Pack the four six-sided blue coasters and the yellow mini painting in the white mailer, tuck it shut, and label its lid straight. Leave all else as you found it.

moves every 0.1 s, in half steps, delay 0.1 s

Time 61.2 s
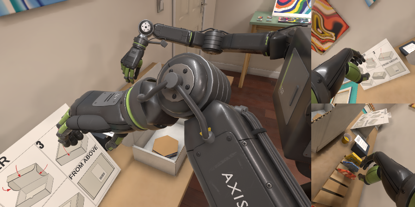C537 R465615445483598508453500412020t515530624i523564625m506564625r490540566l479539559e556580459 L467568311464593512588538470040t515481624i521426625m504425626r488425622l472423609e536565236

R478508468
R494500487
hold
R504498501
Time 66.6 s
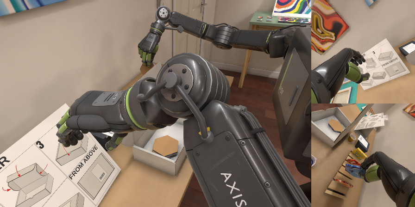C537 R487605466481598507452497412002t515537624i523554625m506553625r490543556l478542551e571580472 L467568311465593512588537470040t515481624i521426625m504425626r488425622l472423609e536566236

R605498483489504506500i499491496
R601498462486504508500
R597500450486504508500
R594500442486504508500
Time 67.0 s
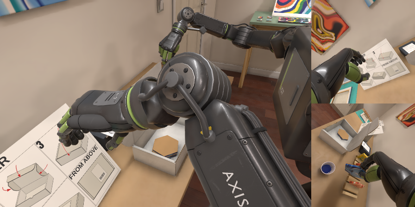C537 R509605461475597500450487414002t515537624i523554625m506553625r490543556l478542551e597585482 L468568311464593512588538470040t515481624i521426625m504425626r488425622l472423609e536566236

R588502436484504509500
R575504424481506510500t501522491i498491497m499486492
R560508412480506512500
R536512402480506513500
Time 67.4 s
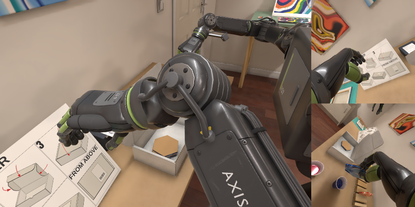C537 R526606446468594491448475418002t515537624i524555625m505553625r490543556l478542551e622580484 L468568311464593512588537470040t515481624i521426625m504425626r488425622l472423609e536566236

R512514399478506513500e518488498
R486516400478506513500
R465518404480506513500
R456518405482506512500
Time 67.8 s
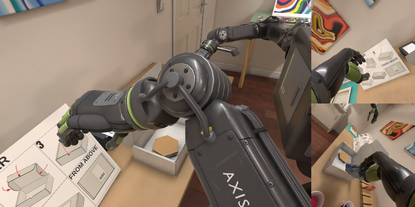C537 R527609424459589479447458426002t515537624i523555626m505553625r490543556l478542551e627577484 L468568311464593512588538470040t515481624i521426625m504425626r488425622l472423609e535565236

R452516408482506512500
R450516407482506514500
R450518407484506513500
R450516407484506513500
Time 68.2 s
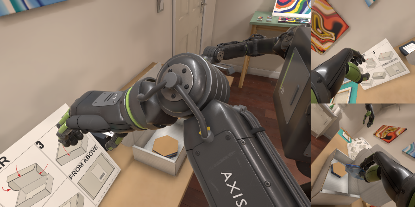C537 R515614404450581470449444435002t515537624i523555626m505553625r490543556l478542551e613595480 L467568311465593512588537470040t515481624i521426625m504425626r488425622l472423609e535565236

R453516413485506511500
R461514429487506510500
R472510450491504507500t500522491
R486506475494502504500
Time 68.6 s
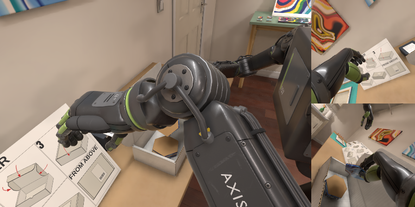C537 R505617386443574464451435443002t515537624i523555626m505553625r490543556l478542551e600615467 L467568311465593512588537470040t515481624i521426625m504425626r488425622l472423609e536565236

R498500493
hold
hold
hold
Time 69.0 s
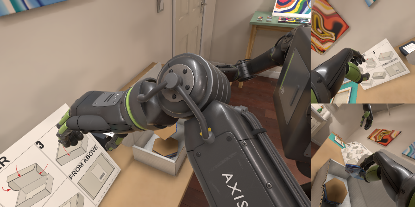C537 R504617384443573463451433444002t514537624i523554626m505553625r490543556l478542551e598619463 L467568311464593512588537470040t515481624i521426625m504425626r488425622l472423609e536565236

hold
R502498501
R500498500
hold
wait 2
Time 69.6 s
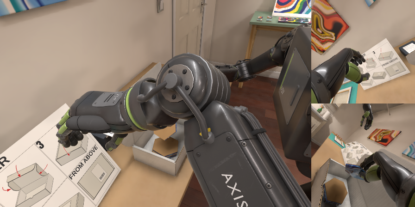C537 R504617384443573463451433444002t514537624i523554626m505553625r490543556l478542551e598619463 L467568311465593512588537470040t515481624i521426625m504425626r488425622l472423609e536565236

R499524497
R496550494
R497556492t499521491m500486491
R497550492
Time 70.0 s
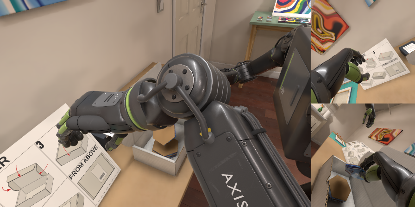C537 R503625383443573463451433444002t514537624i523554626m505553625r490543556l478542551e599621462 L467568311465593512588537470040t515481624i521426625m504425626r488425622l472423609e536565236

R499540497
R502528501t499517494i499494498m497489494
R504514501t500506498i500499499m498496498
Rt500499500i500502500m499501500
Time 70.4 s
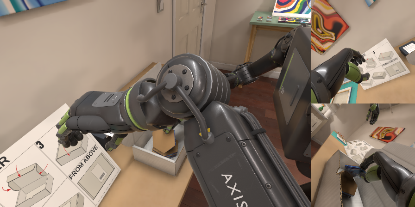C537 R502633382443573463451433444002t514536624i524553625m508553625r490543556l478542551e600622460 L467568311465593512588537470040t515481624i521426625m504425626r488425622l472423609e536565236

Rt500497500i500504500m500503500
R502498501t500496500i500505500m500505500
Rt500495500i500507500m500509500r500498504l500499502
Rt501497500i500505500m499506500r500499504l501498505
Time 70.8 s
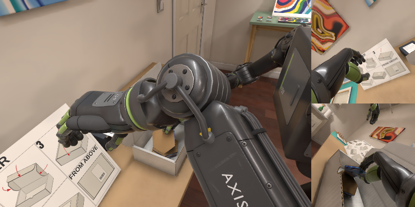C537 R502633382442573463451433444011t514532624i524558625m508557625r490543556l478542551e600622460 L467568311465593512588537470040t515481624i521426625m504425626r488425622l472423609e536565236

Rr500498507l500499504
R503500503t501495500i500506500m499506500
R505506504503500497500t501486499i500513500m500512500r500501503l500500502
R506514507509500493500r500500502
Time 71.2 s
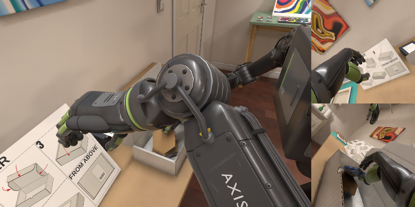C537 R502634382443573463451433444023t515527625i524565625m507565625r490540563l478540556e600622461 L467568311465593512588537470040t515481624i521426625m504425626r488425622l472423609e536565236

R510516508509500493500t500490499i500507500m500507500r500500502
R511514511509500493500t499495500l500500502
R513514511507500494500r500500501
R514512514506500496500t499500500l501500501
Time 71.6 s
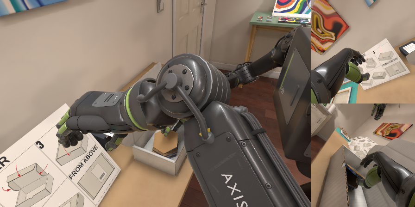C537 R504637384447579468447440439046t515513624i524574625m507574625r490541565l478540558e600622461 L467568311465593512588537470040t515481624i521426625m504425626r488425622l472423609e536565236

R516512515507500494500t500502500
R515510517507500494500t500503500l501499501
R515510517504500495500t500505500
R514508514503500497500
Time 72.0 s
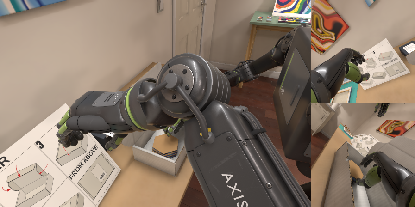C537 R507640388450582472445445437044t515515624i524574625m507574625r490541566l479539559e602620463 L467568311465593512588537470040t515481624i521426625m504425626r488425622l472423609e536565236

R510504508
Rr500500501
hold
hold
R503470503
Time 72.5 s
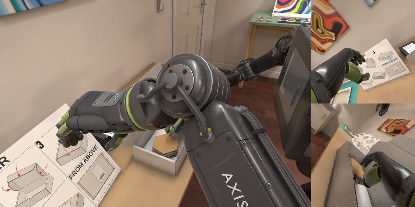C537 R508642389451583473445446436041t515518624i524574625m507574625r490541566l479539560e604619465 L467568311465593512588537470040t515481624i521426625m504425626r488425622l472423609e536565236

R506440507
R511416511501500498500
R515402517t500504500i500495500m500496500
R525406536505498498500
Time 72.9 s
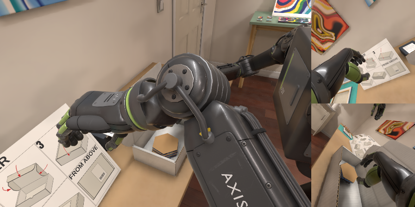C537 R510628391452583473444447436041t515519624i524574625m507574625r490541566l479539560e602616467 L467568311465593512588537470040t515481624i521426625m504425626r488425622l472423609e536565236

R533424558509496495500m500496500
R541448576510494491500t500503500i500498500m500497500
R547470587513494490500t500499500i500499500m499500500
R550480591514492491500t501505499i500497499m500497499r500500499l500500499
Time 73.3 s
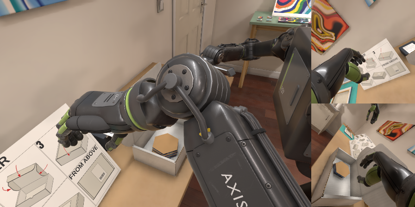C537 R517614404456587478444454431031t515523624i524569625m507569625r490541566l479539560e606599478 L467568311465593512588537470040t515481624i521426625m504425626r488425622l472423609e536565236

R550484593514492491500t500502500i501500500m500499500l500501500
R544486597514494491500t501507499i500497499m500497499l500500499
R535486597515494489500t501514497i499493499m500494498r500500497l500500497
R519486600516492487500t500501500i499500500m500499500r500499500l501500500
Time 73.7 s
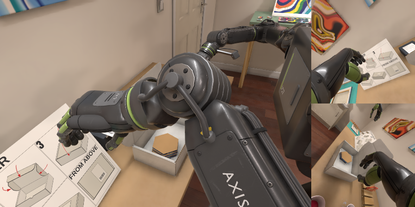C537 R528610425463592486445466424024t516527623i524567625m506567624r490541565l479539559e623581484 L468568311464593512588538470040t515481624i521426625m504425626r488425622l472423609e536565236

R499486601516492487500t499495502i500504501m500503502r500500501l500500501
R473488597515492489500r500500502
R450492590515492489500l500500501
R431496578514494491500m500501500
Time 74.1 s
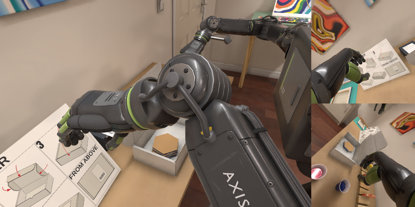C537 R526608447472596494448480417028t515526624i523568625m506568626r490540566l478539559e623578484 L468568311464593512588538470040t515481624i521426625m504425626r488425622l472423609e536565236

R418498567514496492500t500499500
R409498557512496492500
R404498546512496492500
R400502531511496494500
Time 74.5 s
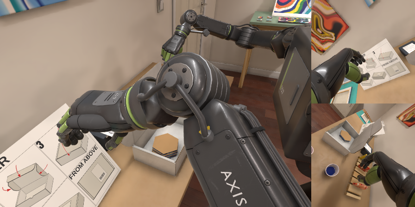C537 R507607462478598501451489414029t515525625i524569625m506569625r490540566l479539560e601586482 L467568311465593512588537470040t515481624i521426625m504425626r488425622l472423609e535565236

R396504517510498495500
R398508492510498495500
R401510467510498495500
R410512445
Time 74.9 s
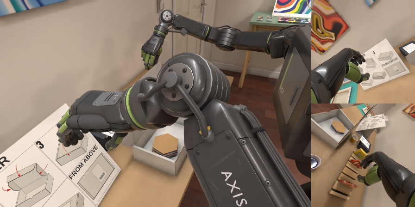C537 R485609464482598506453497412029t515525625i524569625m506569625r490540566l479539560e575583474 L467568311465593512588537470040t515481624i521426625m504425626r488425622l472423609e536565236

R421514428506500500500
R432516417
R440516412
R445514412e448492445
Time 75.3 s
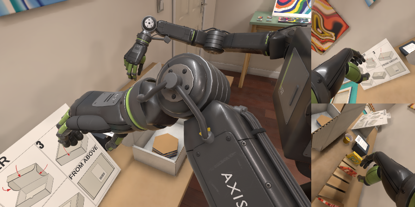C537 R468612448483598509453500412029t515525625i524569625m506569625r490540566l479539560e558581461 L467568311465593512588537470040t515481624i521426625m504425626r488425622l472423609e536565235

R448514415e450490442
R458510432e458490447
R470506452
R486502475
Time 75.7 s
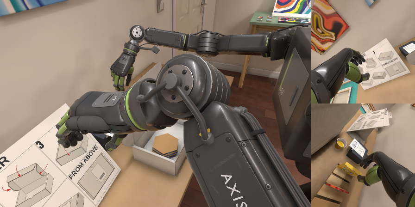C537 R457615431484598509453501412029t515525625i524569625m506569625r490540566l479539560e548579450 L467568311465593512588537470040t515481624i521426625m504425626r488425622l472423609e536565236

hold
hold
hold
hold
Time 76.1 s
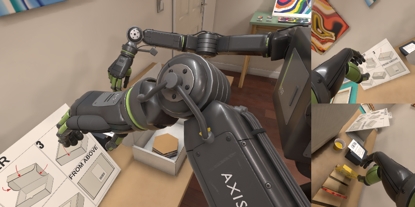C537 R456615429483598509453500412029t515525625i524569625m506569625r490540566l479539560e546579447 L467568311464593512588537470040t515481624i521426625m504425626r488425622l472423609e536565236

hold
hold
hold
hold
R504518500
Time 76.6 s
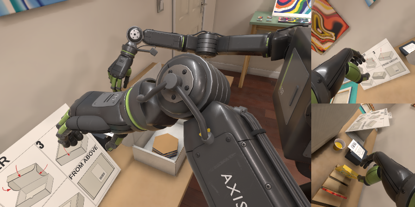C537 R456615429483598509453500412029t515525625i524569625m506569625r490540566l479539560e546579447 L467568311465593512588537470040t515481624i521426625m504425626r488425622l472423609e536565236

R504538500
R504548501
R502546501
R503542499
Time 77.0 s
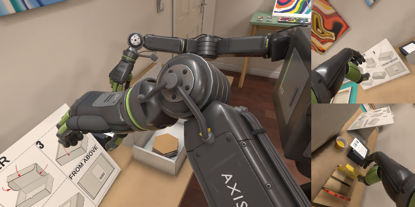C537 R456622429483598509453500412029t515525625i524569625m506569625r490540566l479539560e547582446 L467568311465593512588537470040t515481624i521426625m504425626r488425622l472423609e536565236

R503534499
R504530501
R504526501
R504514501
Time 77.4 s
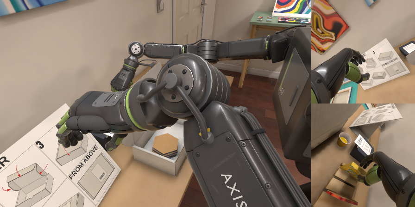C537 R456631429483598509453500412029t515525625i524569625m506569625r490540566l479539560e547586445 L467568311465593512588537470040t515481624i521426625m504425626r488425622l472423609e536565236

hold
hold
Rt500506500i500496500m500495500
hold
Rt500506500i500495500m500495500
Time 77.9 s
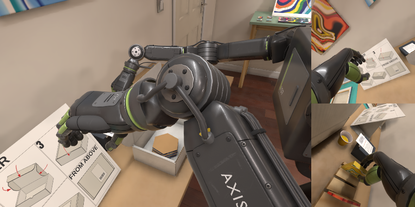C537 R456633429483598509453500412027t515526625i524568625m506568625r490540566l479539560e547587445 L467568311465593512588537470040t515481624i521426625m504425626r488425622l472423609e536565236

Rt500505500i500495500m500495500
Rt500505500i500495500m500495500
Rt500505500i500495500m500494500
Rt500500499i500495500m500499500
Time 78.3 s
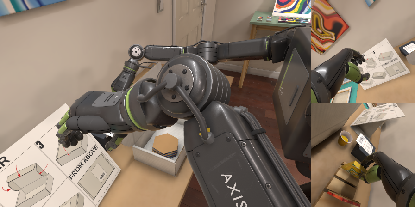C537 R456633429483598509453500412014t515532625i524562625m506562626r490540566l479539560e547587445 L467568311465593512588537470040t515481624i521426625m504425626r488425622l472423609e536565236

Rt501507498i500498499m500497498
Rt502516495i499495498m500494497r500500497l500500498
Rt503525491i498492496m499490495l501500497
R503498499t502524491i498490496m499489495r500500497
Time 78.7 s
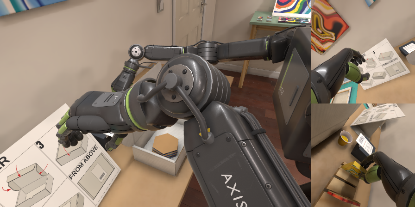C537 R456633429483598509453500412012t515533625i524560625m507560625r490540565l479539559e547587445 L467568311465593512588537470040t515481624i521426625m504425626r488425622l472423609e536565236

Ri498489496r500500497l501501497
Rr500500497
Rm499488495r500500497l500500498
Rr500500497l500500498
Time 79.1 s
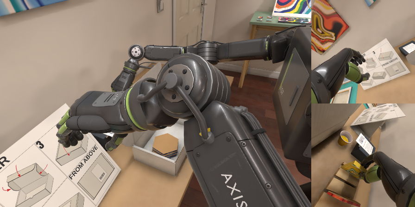C537 R456633429483598509453500412011t515535624i523560625m506560625r490540561l479540555e547587445 L467568311465593512588537470040t515481624i521426625m504425626r488425622l472423609e536565236

R504494501
R504470501r500501497l500501498
R504442501
R504416501
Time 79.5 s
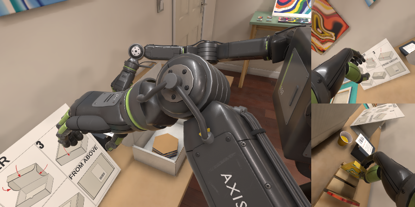C537 R456631429483598509453500412011t515534624i523560625m505560625r490540558l479540553e547586445 L467568311465593512588537470040t515481624i521426625m504425626r488425622l472423609e536566236

R507402505r500501499l500501499
R520404521
R534422544e515464538
R546454568r499501499
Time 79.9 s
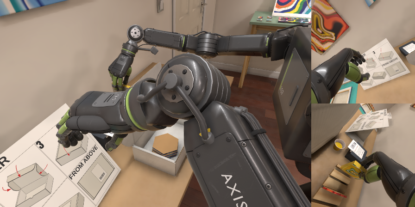C537 R457612431483598510453500412011t515534624i523560625m505560625r490542557l478541552e547578448 L467568311465593512588537470040t515481624i521426625m504425626r488425622l472423609e536565236

R556480582498500499500
R560494588
R563496587
R567496580
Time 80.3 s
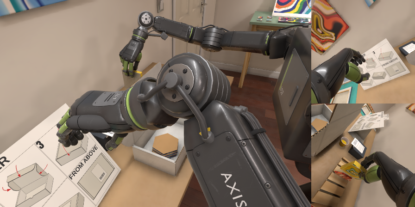C537 R468606447483598509453500412011t515534624i523560625m505560625r490542556l478542551e556578460 L467568311464593512588538470040t515481624i521426625m504425626r488425622l472423609e535566236

R575496572497500501500
R587496558495502502500
R597496538492502503500e595518554
R602498514491502505500
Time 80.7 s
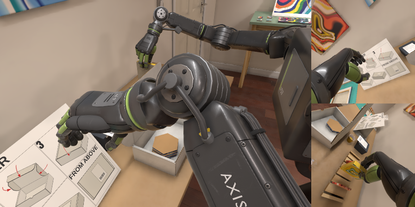C537 R484605463482598507452498412011t515534624i523560625m505560625r490542556l478542551e571582472 L467568311465593512588537470040t515481624i521426625m504425626r488425622l472423609e536566236

R604498492489504506500
R602500469486504508500
R595500456486504508500
R590500445486504508500
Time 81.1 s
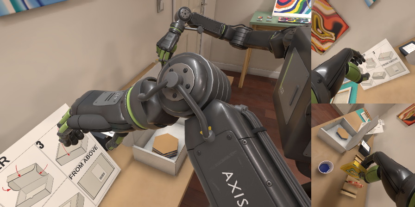C537 R507605462476597501450489414011t515534624i523560625m505560625r490542556l478542551e597586482 L468568311464593512588537470040t515481624i521426625m504425626r488425622l472423609e536566236

R586500439486504509500
R575502429483504510500
R561506416480506512500
R537508407478506513500
